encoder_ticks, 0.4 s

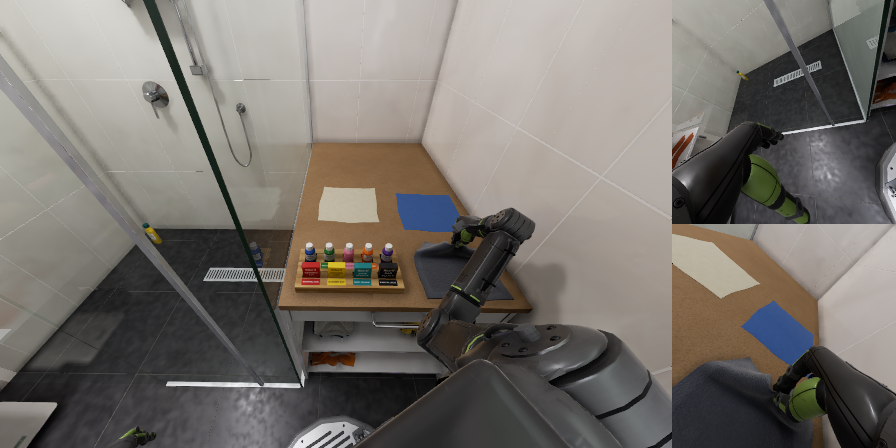R joints 23 17 62 99 12 -89 -35, 364 -615 891, 8 -5 -100, 87 -48 9, 0, tips 16 37 123, 22 50 126, 6 50 125, -12 47 122, -28 49 109. L joints -30 42 -3 120 22 -58 26, 281 320 724, -17 1 -99, -99 0 17, 96, tips 15 12 123, 21 -106 124, 4 -106 125, -13 -107 122, -28 -104 102. Torso joints 444. Base. Head -27 42. Camera 95 -39 1420, 66 -34 -67, -45 -89 0
2306,2238,2757,3178,2181,1031,1654,0,16,37,123,22,50,126,6,50,125,-12,47,122,-28,49,109,1707,2527,2019,3418,2303,1390,2342,96,15,12,123,21,-106,124,4,-106,125,-13,-107,122,-28,-104,102,444,0,0,2048,1741,2525

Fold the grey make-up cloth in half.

2272,2210,2797,3281,2223,990,1645,0,19,68,109,19,29,115,5,41,120,-12,47,122,-28,49,109,1707,2527,2019,3418,2303,1390,2341,96,15,12,123,21,-106,124,4,-106,125,-13,-107,122,-28,-104,102,444,0,0,2048,1739,2524
